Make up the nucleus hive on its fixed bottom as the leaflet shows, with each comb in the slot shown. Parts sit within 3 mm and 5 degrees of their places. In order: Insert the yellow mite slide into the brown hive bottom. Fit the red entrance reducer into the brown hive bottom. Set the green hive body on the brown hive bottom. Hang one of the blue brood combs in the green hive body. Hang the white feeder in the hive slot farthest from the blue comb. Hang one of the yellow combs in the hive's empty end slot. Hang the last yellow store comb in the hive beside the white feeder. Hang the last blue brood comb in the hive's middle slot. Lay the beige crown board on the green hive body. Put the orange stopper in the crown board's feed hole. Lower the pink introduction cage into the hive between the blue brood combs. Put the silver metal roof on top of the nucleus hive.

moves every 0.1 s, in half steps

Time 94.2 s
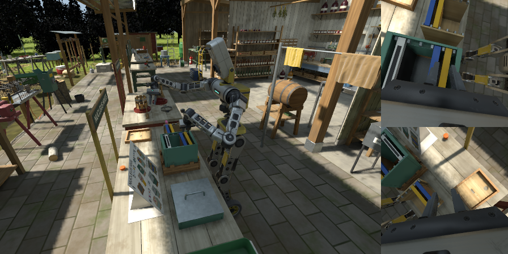C527 R418636623487587453404501528032e484617678 L487659551487583554597500524026e551643487

L456500588501500502500
L456510591
L455514589
L455520586e449514567
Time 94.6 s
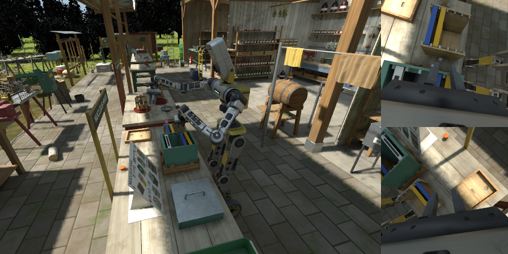C527 R418636623487587453404501528032e484617678 L478661571487583554597500524026e536646500

L455524586503500501500
L455528586
L456530583
L457536581
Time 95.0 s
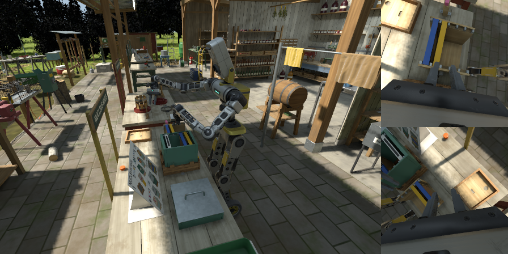C527 R418636623487587453404501528032e484617678 L468667590487582555597499524026e526647515

L457542578501498502500
L462552570
L466556561503500501500
L474546543
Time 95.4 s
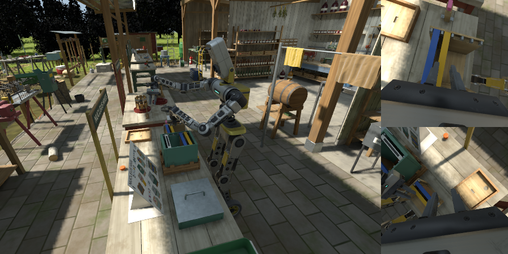C527 R418636623487587453404501528032e484617678 L460677605487582556597500524026e521647529

L483534526
L493518511
hold
hold
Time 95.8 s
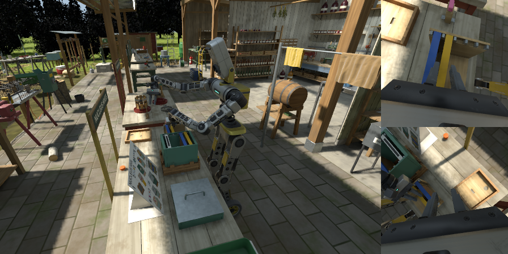C527 R418636623487587453404501528032e484617678 L458682609486582556597500524026e520647533

hold
hold
L498514501
L499528505e507512512
L498530508
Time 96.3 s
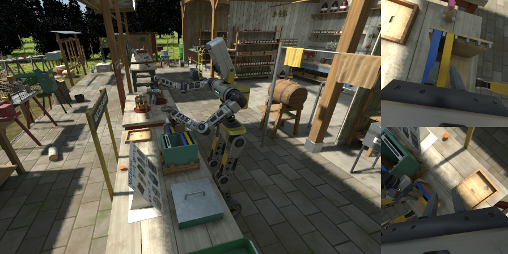C527 R418636623487587453404501528032e484617678 L458685609486582556597500524026e521648534

L498524508
L499522505
L499520503
L499510503
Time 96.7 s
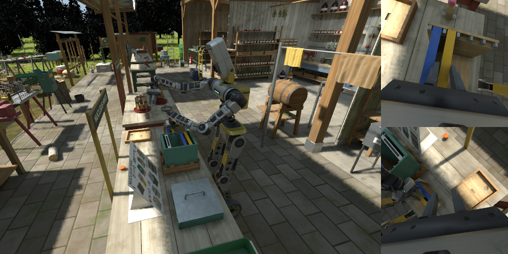C527 R418636623487587453404501528032e484617678 L457690611486582556597500524026e522650536

hold
L500500500
L500500500500500500474
hold
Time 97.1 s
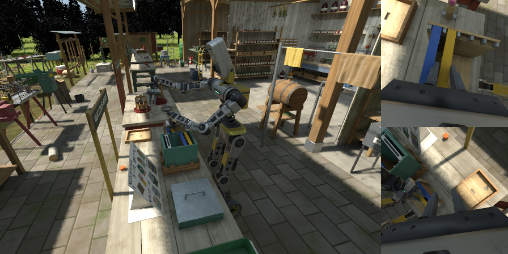C527 R418636623487587453404501528032e484617678 L457690611486582556597499524021e522650536

hold
hold
L500496500
L500482500
L500462500
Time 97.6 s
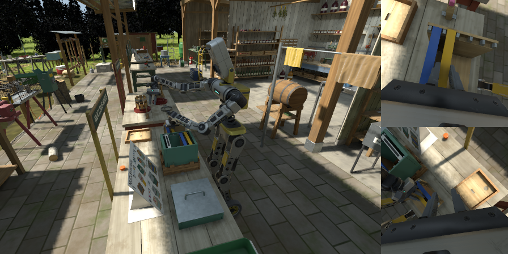C527 R418636623487587453404501528032e484617678 L457688611486582556597500524021e521649536

L498438501
L500422500
L500414500
L500412500e483474498
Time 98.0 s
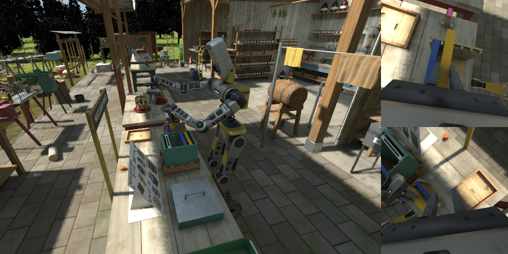C527 R418636623487587453404501528032e484617678 L457671611486582556597500524021e518644534

L500410500
L500414500
L500430500
L500450500
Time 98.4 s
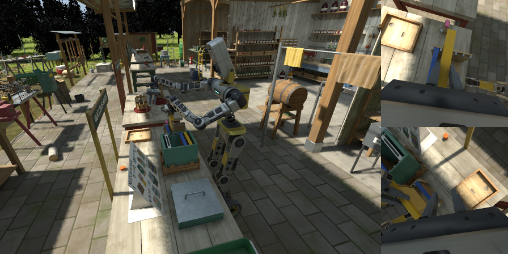C527 R418636623487587453404501528032e484617678 L457655611486582556597500524021e513638534

L501474502
hold
L500500500
hold
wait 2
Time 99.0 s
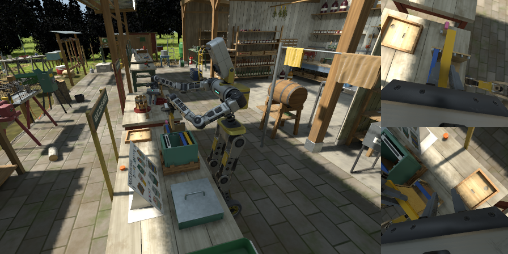C527 R418636623487587453404501528032e484617678 L457653611486582556597500524021e513636534

L497476483
L497450463
L497434439
L500432421
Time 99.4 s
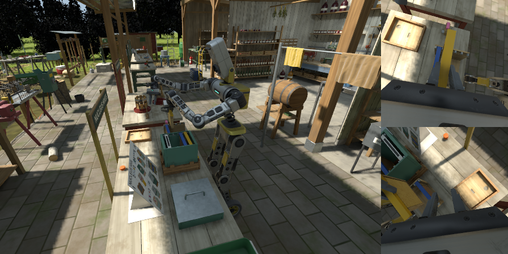C527 R418636623487587453404501528032e484617678 L457642601486582556597500524021e512632529

L505440409e507486448
L508452403
L511466396
L514474392
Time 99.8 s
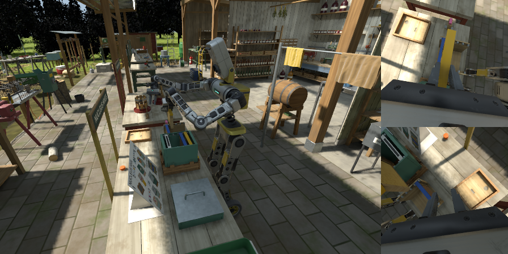C527 R418636623487587453404501528032e484617678 L458633579486582556597500524021e514629517

L516484391
L517492390e539492424
L519498389e545492425
L518504392e550496434
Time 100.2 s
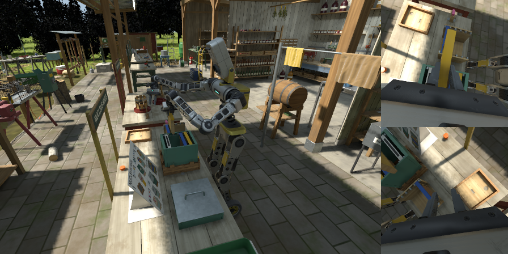C527 R418636623487587453404501528032e484617678 L462631555486581556597500524021e522628501

L519518397e556492433
L518530404e556498442
L512546428500498500500e546514464
L506562459
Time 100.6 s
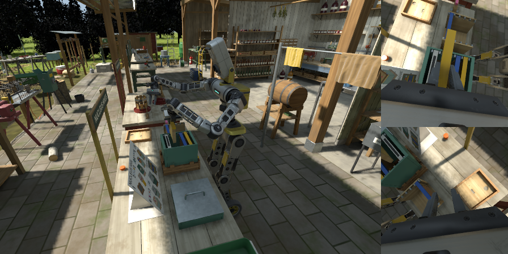C527 R418636623487587453404501528032e484617678 L465640537486581556597500525021e533629489

L503578485
L500586496
L500590500
L500588500
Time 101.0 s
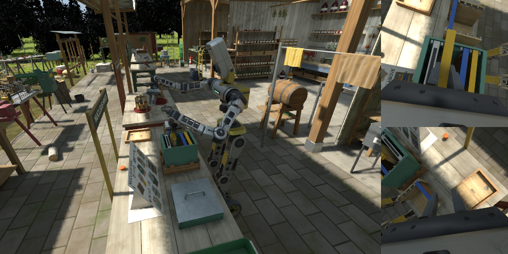C527 R418636623487587453404501528032e484617678 L466659536486581556597500525021e539636489

L502572499
L500550500
L500526500
hold
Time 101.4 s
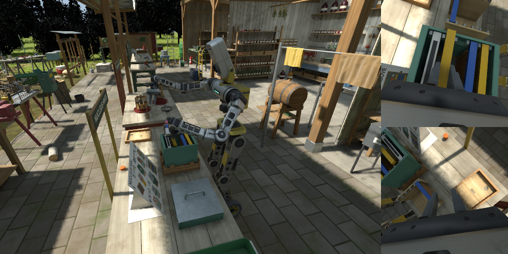C527 R418636623487587453404501528032e484617678 L465669536486581556597500525021e542640490

hold
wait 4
L502506499
L502514499498502501500
L502518499
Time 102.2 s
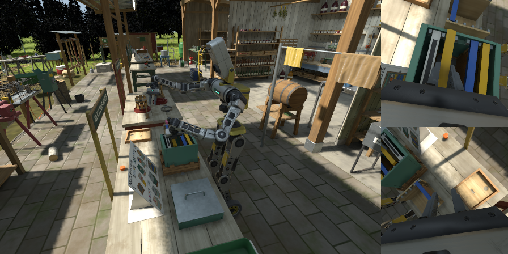C527 R418636623487587453404501528032e484617678 L466670536486582556597500524021e542641490

L500518500
L500516500
L500514500
L500508500
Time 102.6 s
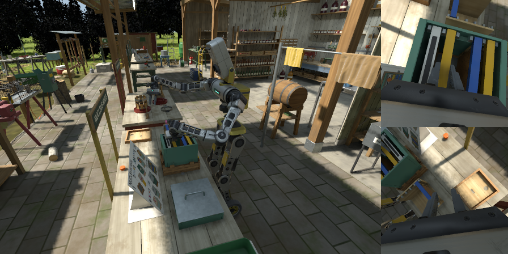C527 R418636623487587453404501528032e484617678 L466674536486582556597500524021e543642490

hold
hold
L501500502500500500510
L501500502500500500505
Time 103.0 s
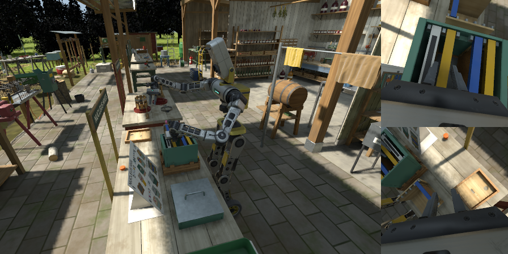C527 R418636623487587453404501528032e484617678 L466674536486582556597500524031e543642490

hold
hold
L499498498
L501478495
L503456494
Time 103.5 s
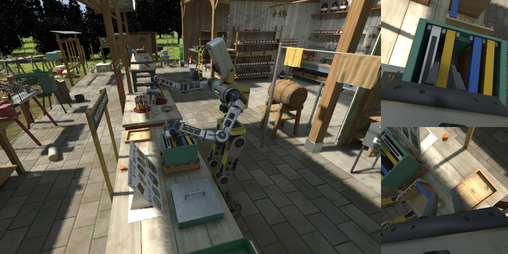C527 R418636623487587453404501528032e484617678 L466672536486582556597500524026e543641490

L501442502
L499442514
L495456540
L492472562
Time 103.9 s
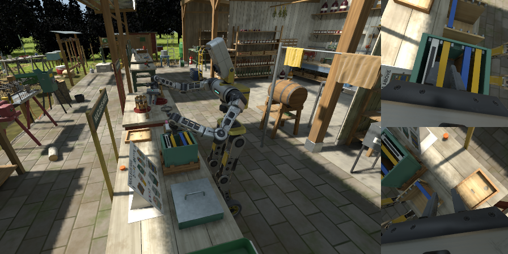C527 R418636623487587453404501528032e484617678 L466661539486582556597500524026e540638490

L488486583e466510536
L485498594
L483508598
L480514597
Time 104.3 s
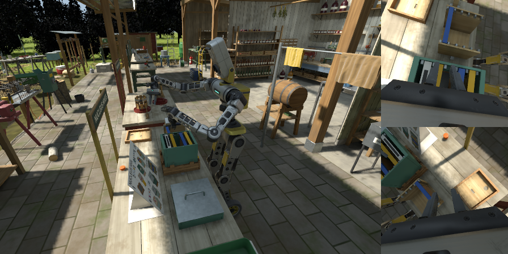C527 R418636623487587453404501528032e484617678 L463660559486582556597500524026e531640499

L480522597
L479526595
L478530594
L477534592
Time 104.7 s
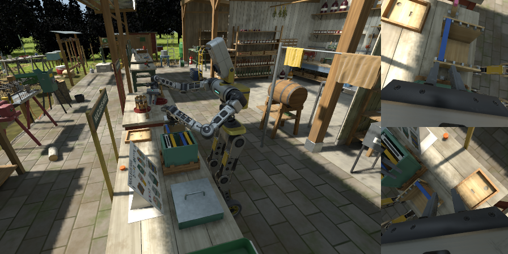C527 R418636623487587453404501528032e484617678 L458665580486582556597500524026e523641512

L475538589e474512571
L473542585
L472550579
L472552567
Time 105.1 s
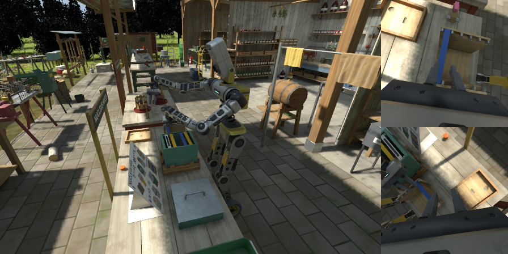C527 R418636623487587453404501528032e484617678 L452675599486582556597500524026e518643527

L477542548
L485530530
L492516514
hold
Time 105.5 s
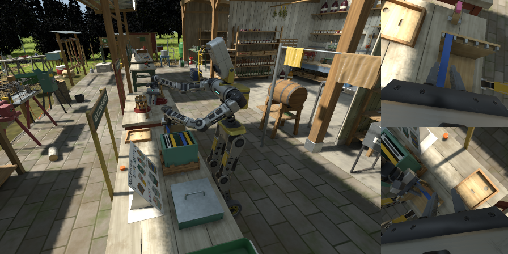C527 R418636623487587453404501528032e484617678 L449682607486582556597500524026e516642536

hold
hold
L499514503502500499500
L499526505
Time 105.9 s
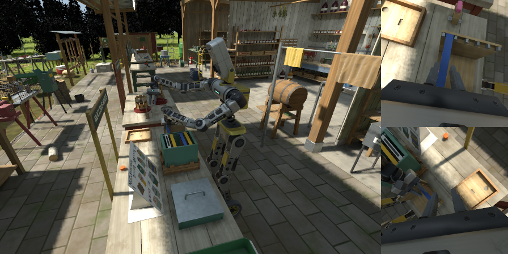C527 R418636623487587453404501528032e484617678 L449684607486581556597500524026e516642536

L500528507
L499524505
L499522505
L499518505
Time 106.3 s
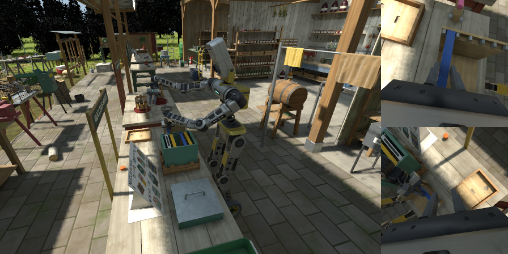C527 R418636623487587453404501528032e484617678 L448689608486581557597500524026e517644538

L499510503
L500504500
hold
L500500500500500500474
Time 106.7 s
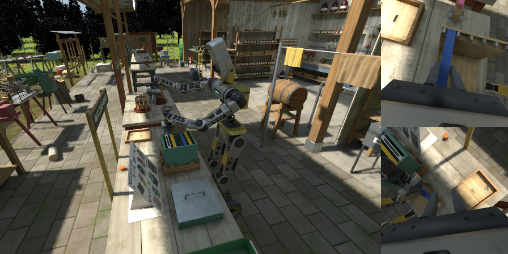C527 R418636623487587453404501528032e484617678 L448690609486581557597500524026e517644539

hold
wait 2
L500496500
L500482500
L500462500
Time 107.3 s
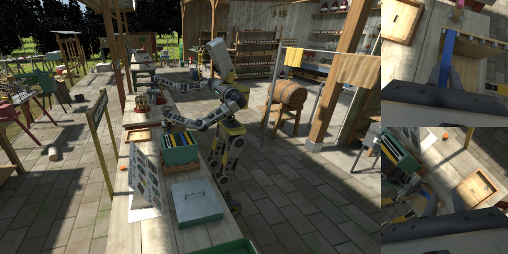C527 R418636623487587453404501528032e484617678 L448689609486581556597500524021e517643539

L500440500
L498424501
L500414500e486476492
L500412500
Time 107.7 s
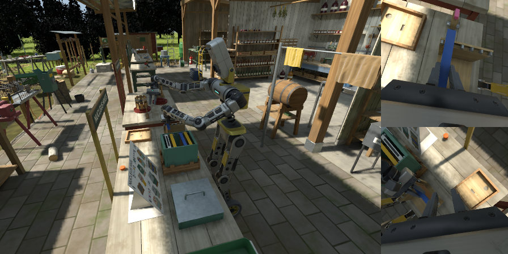C527 R418636623487587453404501528032e484617678 L448673609486581556597500524021e514639536

L500412500
L500416500
L500432500
L500452500
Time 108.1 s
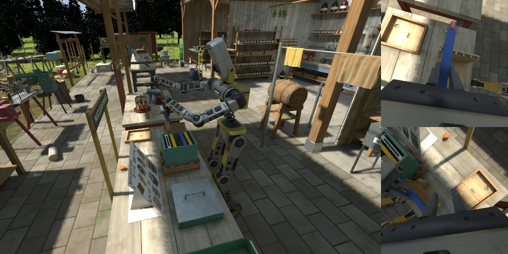C527 R418636623487587453404501528032e484617678 L448656609486581556597500524021e510632535

L500474500
hold
hold
hold
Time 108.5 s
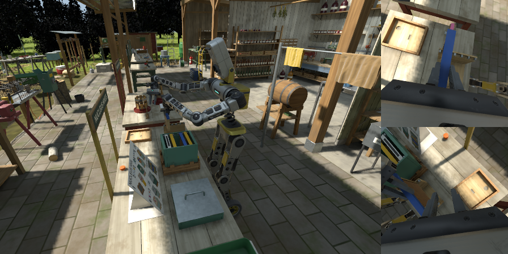C527 R418636623487587453404501528032e484617678 L448653609486581556597500524021e510630535

L503478489
L506454474
L512438454
L519434438e504488456
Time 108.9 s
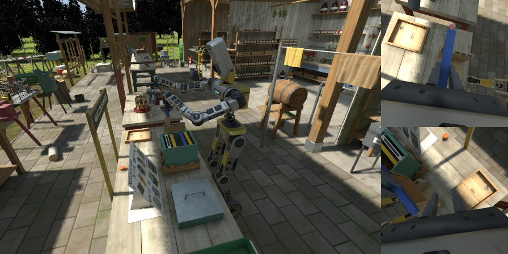C527 R418636623487587453404501528032e484617678 L450642601486581556597500524021e509628530

L525440423
L528452417
L531464410
L534472406
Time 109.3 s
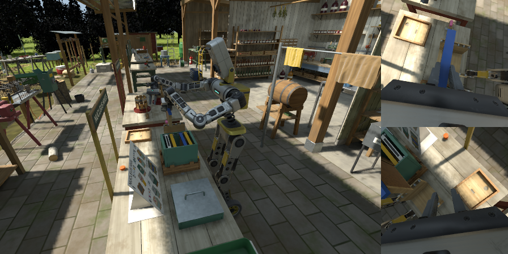C527 R418636623487587453404501528032e484617678 L457632583486581556597500524021e512626517

L535480405
L535486405e536510439
L537494404
L539500403500500500500e552498426
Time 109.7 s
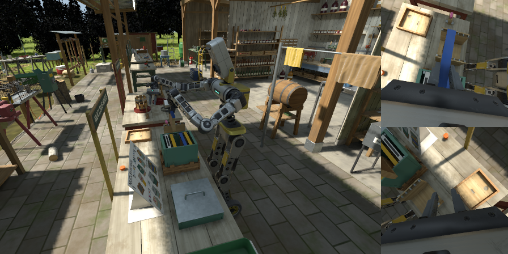C527 R418636623487587453404501528032e484617678 L464630562486581557597500524021e521628503

L540508405e559496426
L539516408
L537530416
L533542430
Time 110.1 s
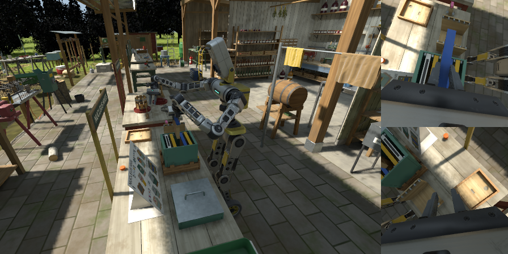C527 R418636623487587453404501528032e484617678 L473635542486581557597500524021e534629489

L520558456
L508570482
L501580495
L500584500
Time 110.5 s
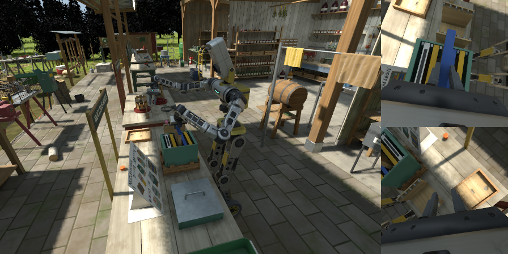C527 R418636623487587453404501528032e484617678 L475651538486581557597500524021e544635486

L500584500
L500578500
L500564500
L500546500
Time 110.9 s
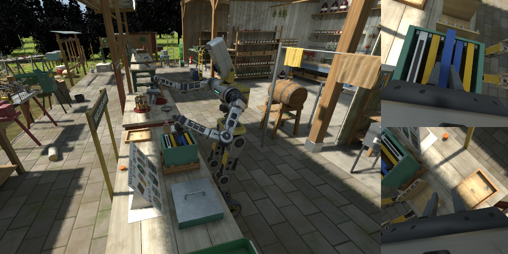C527 R418636623487587453404501528032e484617678 L475666538486581557597500524021e548641487

L500522500
hold
L500498500
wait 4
L499506498
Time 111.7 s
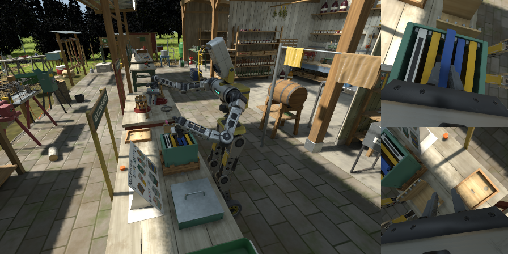C527 R418636623487587453404501528032e484617678 L475668538486581556597500524021e549642487

L501514497
L502520499499500498500
L500522500
L500520500
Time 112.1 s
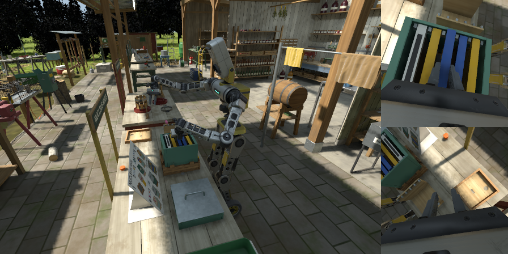C527 R418636623487587453404501528032e484617678 L475672538486582556597499524021e550643488

L500516500
L500508500
L500502500
hold
hold
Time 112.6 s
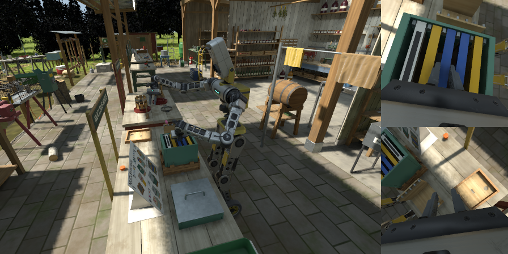C527 R418636623487587453404501528032e484617678 L475674538486581556597499524021e550644488

L500502500500500500510
L500502500500500500505
hold
hold
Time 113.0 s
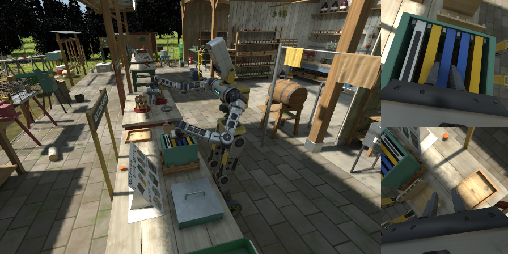C527 R418636623487587453404501528032e484617678 L475674538486581556597499524026e550644488

L501486497
L501460495
L501438490e491484492
L504428491e486482492
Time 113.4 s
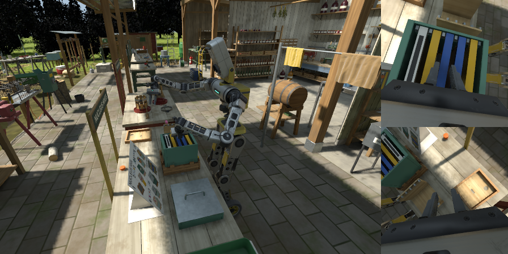C527 R418636623487587453404501528032e484617678 L475667537486581556597500524026e549641487

L501416495
L501402497
L500394500
L500392500
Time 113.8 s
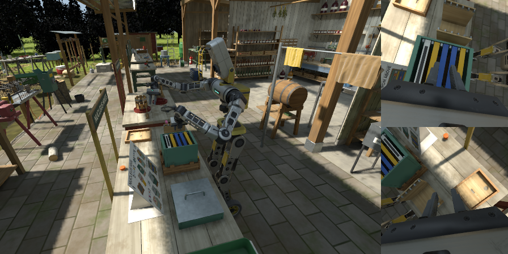C527 R418636623487587453404501528032e484617678 L475646536486582556597500524026e544634485

L500408500
L500432500
L500460500
L500484500e498488497
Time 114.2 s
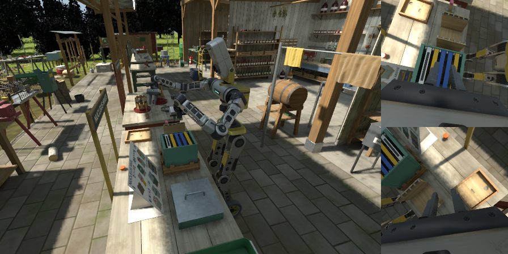C527 R418636623487587453404501528032e484617678 L475630536486582556597500524026e538627485

Le502494496
hold
hold
R500504500 L500504500
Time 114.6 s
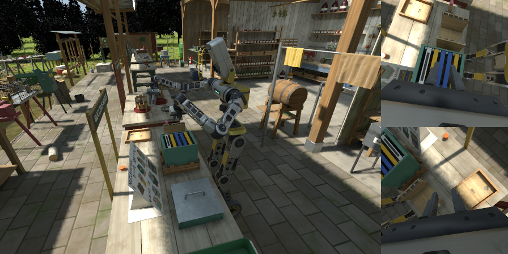C527 R418636623487587453404501528032e484617678 L475630536486581556597500524026e538626484

R500514500e500514500 L500514500e500512500
R500526500e500528500 L500528500e500528500
R500540500e500538500 L500540500e500538500
R499548498e501544502 L500548500e504544500
